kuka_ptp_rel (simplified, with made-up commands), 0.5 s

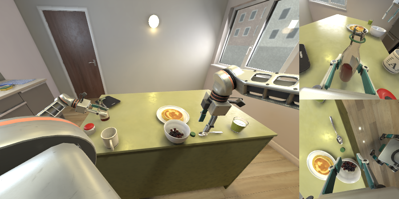R joints 107 0 -102 69 -103 92 -86, 600 63 171, 15 9 -99, -80 -58 -17, 56. L joints -29 62 46 67 -88 102 -117, 402 708 81, 66 -59 -47, -67 -74 0, 51. Torso joints 332. Camera 113 55 545, 69 52 -50, 60 -80 0

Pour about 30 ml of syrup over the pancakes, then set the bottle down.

R: PTP_REL {A1 -0.02, A2 -0.09, A3 -0.02, A4 -0.14, A5 0.01, A6 0.02, A7 -0.07}
L: PTP_REL {A1 0.22, A2 0.02, A3 -0.45, A4 -0.34, A5 0.12, A6 -0.10, A7 -0.30}
L: GRIP(41.6)
